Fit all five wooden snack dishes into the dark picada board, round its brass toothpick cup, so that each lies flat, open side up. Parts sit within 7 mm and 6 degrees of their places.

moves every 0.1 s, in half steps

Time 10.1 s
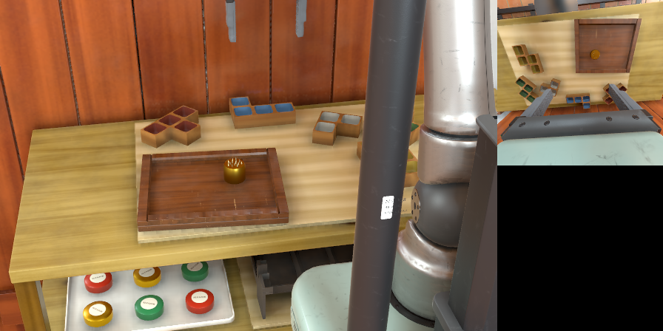C533 R506629556500600500401500485110e562561486

R500500500500500500460
R503502500500500500460
R507506499500500500460
R523516499500500500460
R542530497500498500500
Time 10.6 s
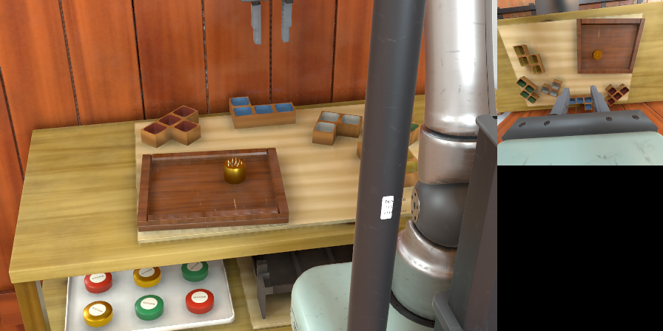C533 R508631556500600500401500485039e563560485

R560546498
R573558498500498500500
R579564495
R581566496500498500500
R580568497
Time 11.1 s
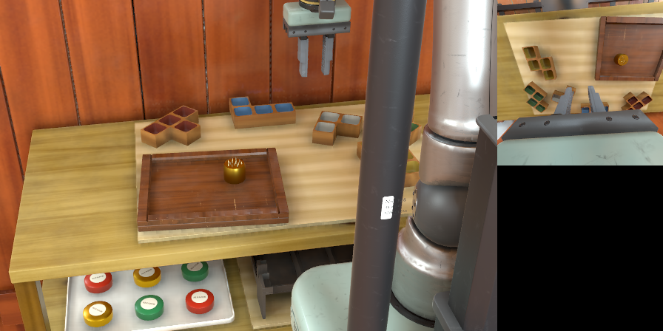C533 R527647555500600500401500483030e566559479

R580570497500498500500
R581568496500496500500
R581568496
R581568496502498499500
R580568497502498499500
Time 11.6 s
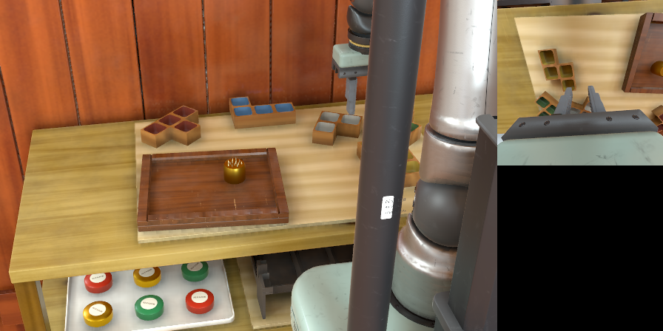C533 R552668554500600500402500480030e569559480

R576568495499498498500
R569568496499498498500
R552558497500498500500
R531546500
R514532501
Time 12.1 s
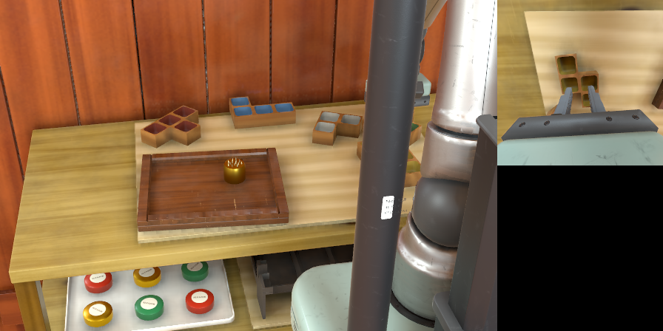C533 R566684553500600500402500479030e575562489

R504518499
R502506499
hold
hold
R500502500
R497514500
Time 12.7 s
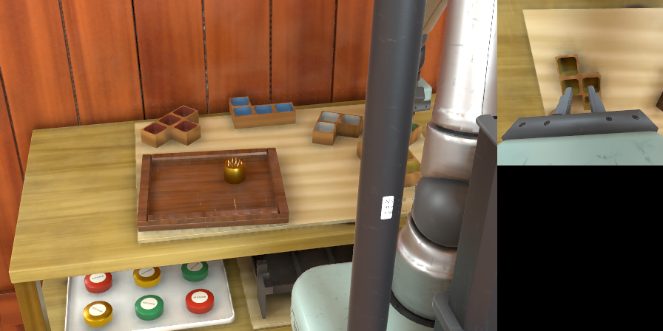C533 R567686553500600500402500479030e576562490

R497528500
R497538500
R500542500
R500534500
R500520500
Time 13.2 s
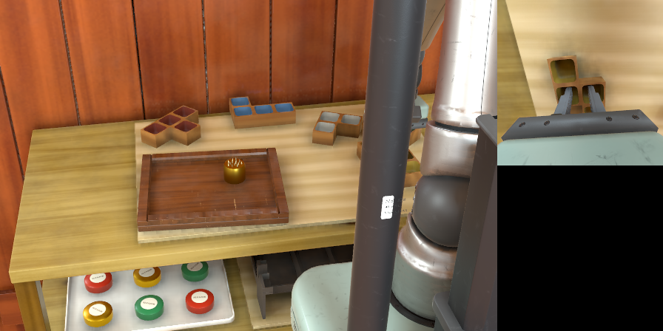C533 R566696553500600500402500479030e577565498

R500508500
R500502500
hold
R500500500500498500470
hold
R500500500500500500500
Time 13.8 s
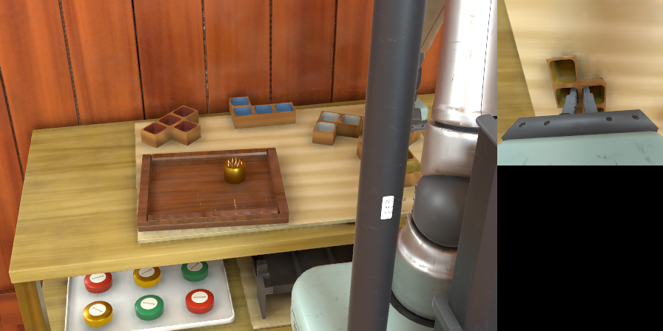C533 R566696553500600500402500478007e577566499

hold
hold
hold
R500490500e505496491
R500474500e504490479
R500448500e496482460
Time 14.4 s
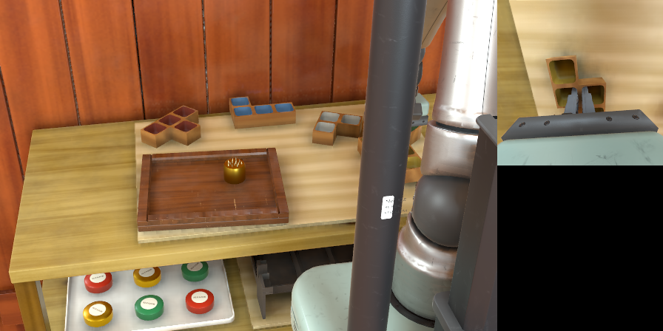C533 R566692553500600500402500478006e577565497

R494430499500498500500
R482430494500492500500
R464444488500484500500
R441466481500472500500
R419488473500462500500
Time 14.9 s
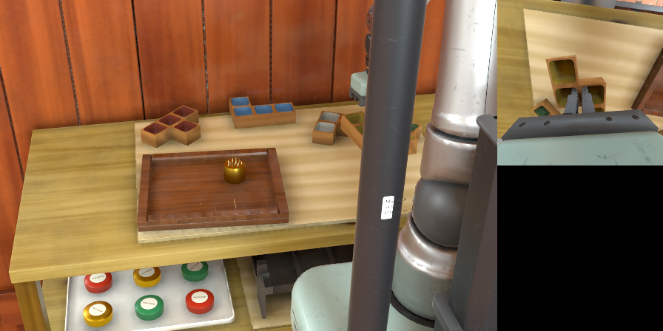C533 R556678550500600500407500462006e572560484

R407498468500456500500
R403500466500454500500
R401500467500454500500
R401500467498452501500
R401500467498452501500
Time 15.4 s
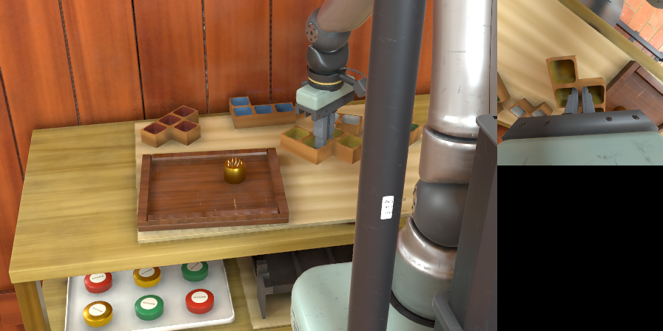C533 R532678541500600500429500429006e567560483

R401500467500454500500
R401498467500454500500
R403500466498454501500
R402502469500454503500e479516540
R401506467501454502500
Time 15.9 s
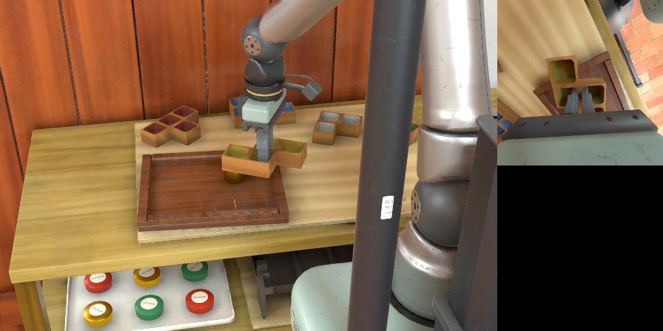C533 R504678532500600500467500405006e561562491

R404512467500454500500
R407516468500456500500
R422518473500464500500
R441518481501472502500
R466512489500484503500
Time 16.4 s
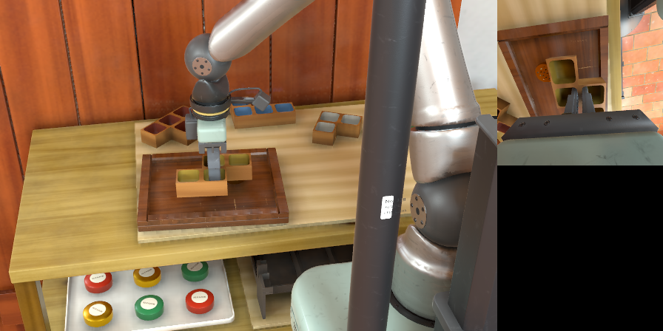C533 R480683524500600500506500400006e550569503

R486506496498494501500
hold
hold
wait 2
R500502500
R502506499
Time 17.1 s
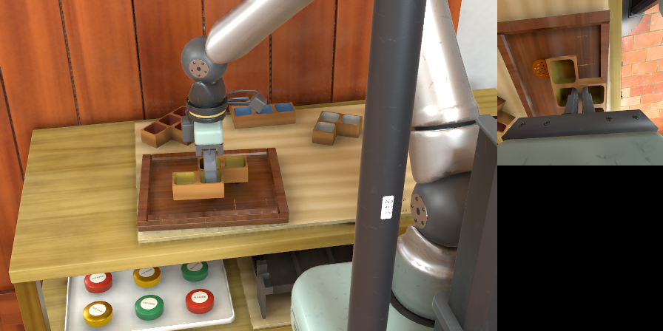C533 R480684524500600500507500400006e549570504

R502508499
R500510500
R500510500
R500510500
R500510500
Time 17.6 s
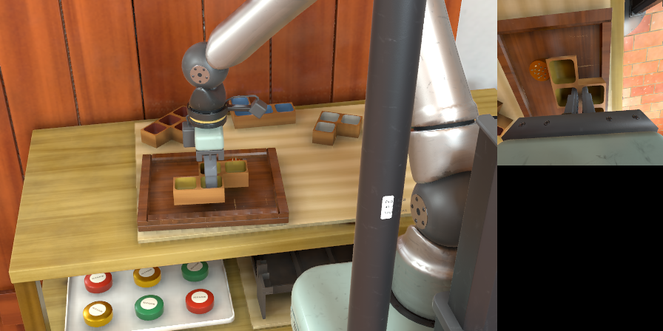C533 R480686524500600500507500400006e548571505

R500512500
R500510500
R500510500
R502510499
R502510499
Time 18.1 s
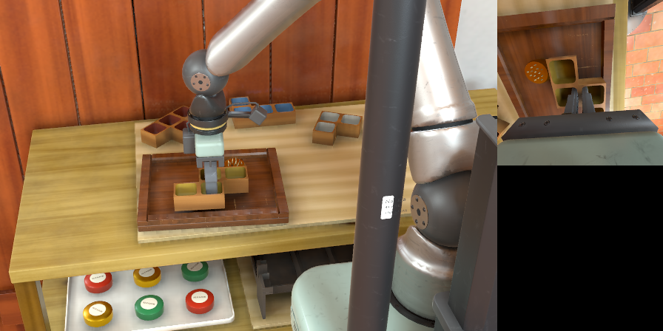C533 R480690524500600500507500400006e546572507

R500510500
R498512501
R500510500
R500508500
R500506500
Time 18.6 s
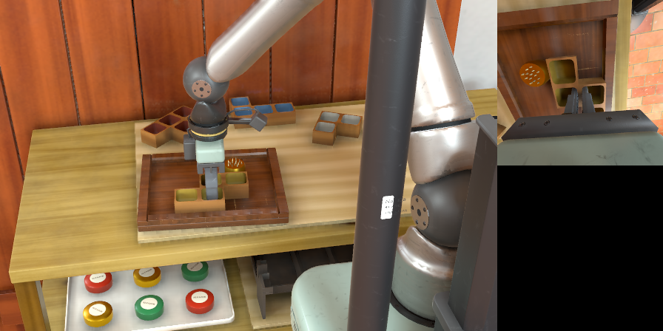C533 R480693524500600500507500400006e545574508

hold
R500502500498500501500
hold
hold
R500500500500500500500
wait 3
R500500500500500500523
hold
hold
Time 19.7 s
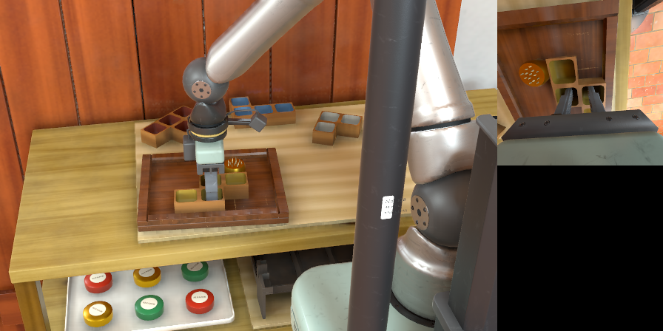C533 R480693524500600500507500400029e545574508

hold
hold
R500492500
R501480502498500501500
R503462503
R503446503
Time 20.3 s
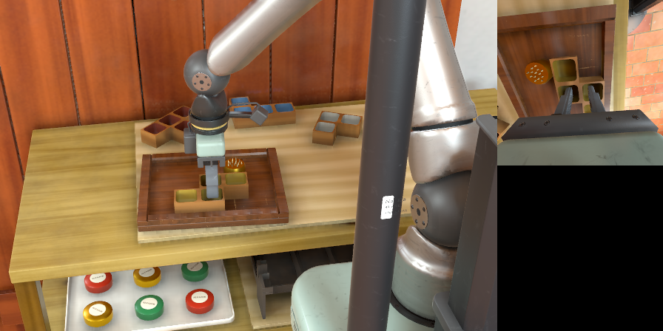C533 R480688524499600499507499400029e547572506

R515454516500502500500
R532476533500506500500
R550492555500510500500
R561498569500512500500
R570500577500514500500
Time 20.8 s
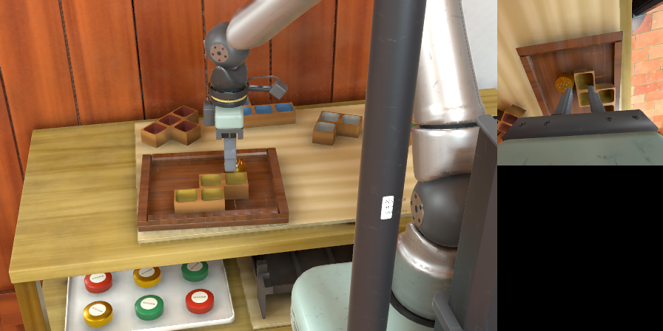C533 R490682536499600499500499400029e556569504

R573500580502514499500
R574500582502514499500
R574500582500514500500
R573500580500514500500
R573500580502512499500
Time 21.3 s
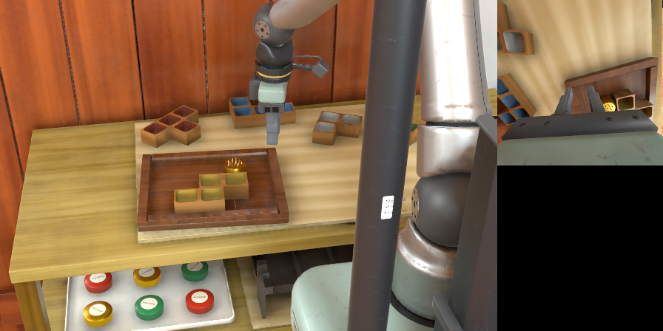C533 R511682558499600500487500401029e565570508

R573502580502512499500
R573504580500514500500e535520531
R573508580500514500500e535526536
R573512580500514500500
R563516568502512499500
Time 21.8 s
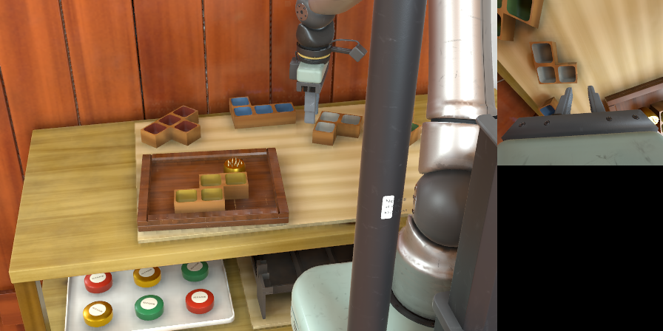C533 R531683580499600500474499403029e574576516

R550516555502510499500
R532512536
R517508517500502500500
hold
hold
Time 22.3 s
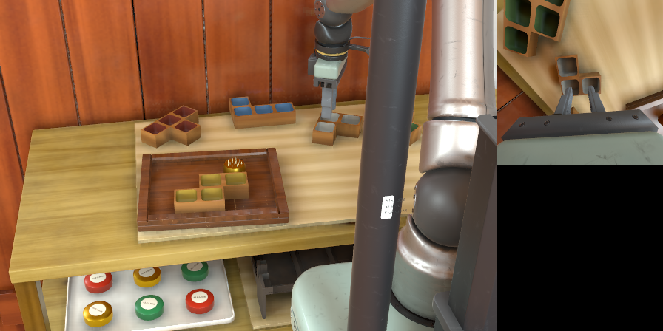C533 R539686588500600500470500405029e577580521

hold
hold
R497512500
R497528500
R500540500
R502540499
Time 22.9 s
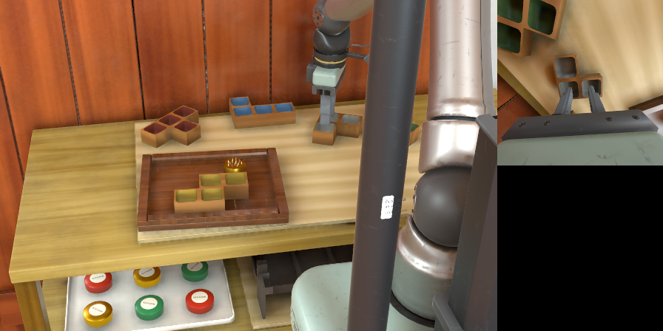C533 R538690588500600500470500405029e576582523

R500532500
R499520498
hold
R500502500
R500500500500500500470
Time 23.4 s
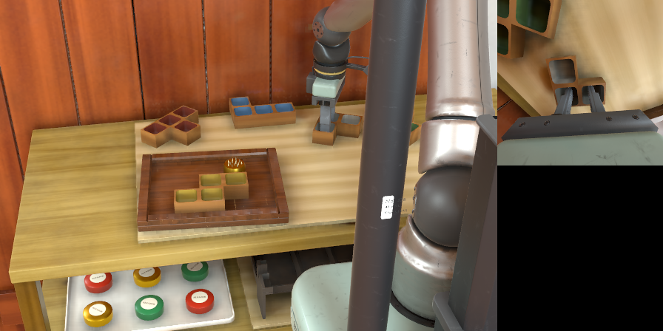C533 R539696588500600500470500405029e576584525

hold
hold
hold
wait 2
R500488500
R500472500
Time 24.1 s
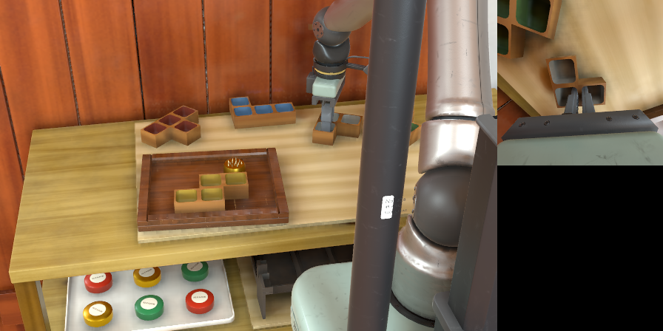C533 R539695588500600500470500405006e576584525

R500448500
R499428498500504500500
R494428489500514500500
R488444479500528500500
R479470465499546498500
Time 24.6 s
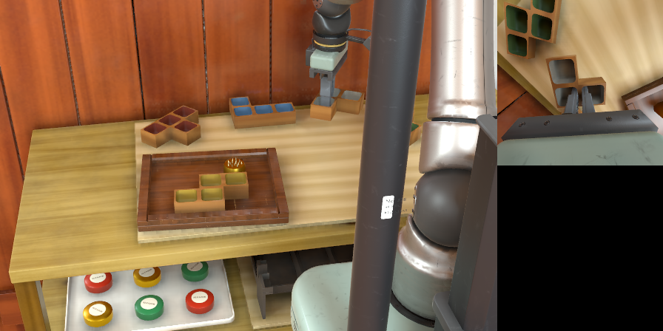C533 R537679586500600500459500409006e575576516

R474490452499560498500
R469500446500568500500
R469500443500570500500
R467500444500570500500
R467498444500572500500e478480464
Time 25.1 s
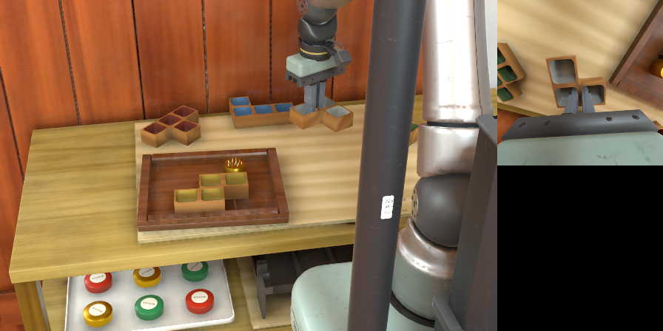C533 R529678571500600500413500451006e566569506

R469498443500572500500
R469500443500572500500
R467500444498572501500
R467500444498572501500
R469498443500572500500
